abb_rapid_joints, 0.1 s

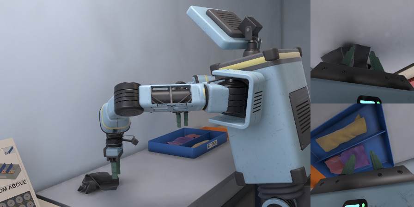R joints 102 40 -93 81 -90 86 -128, 547 -263 151, -1 -1 -100, 19 98 -1, 43. L joints 109 47 -121 89 -85 63 -108, 503 324 59, 1 0 -100, -53 85 0, 45. Torso joints 496. Base. Camera -451 1272 534, 60 -78 -14, -79 -60 -5
T_ROB_R: MoveAbsJ [101.7,39.7,-93.3,80.7,-90.1,86.5,-127.9], vmax, fine, tool0;
T_ROB_R: g_MoveTo 43.2;
T_ROB_L: MoveAbsJ [109.4,46.8,-121.3,88.9,-84.7,63.4,-108.4], vmax, fine, tool0;
T_ROB_L: g_MoveTo 45.3;
Set_torso [495.8];
Set_base [0.0,0.0,0.0];

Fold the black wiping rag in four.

T_ROB_L: MoveAbsJ [107.7,46.2,-121.4,87.6,-85.2,62.0,-107.8], vmax, fine, tool0;
Set_base [0.1,-0.1,0.0];
